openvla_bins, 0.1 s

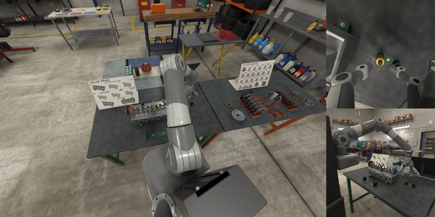R 229 -93 1094, 0 57 82, 81 -48 34, 42, tips 0 -34 176, 30 124 157, 0 32 178, -30 124 157. Base. Head -26 55. Camera 959, 0 -58 -82

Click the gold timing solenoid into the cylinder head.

128 132 133 128 128 128 71 128 128 128 128 128 128 128 128 128 128 128 128 128 128 128 128 128
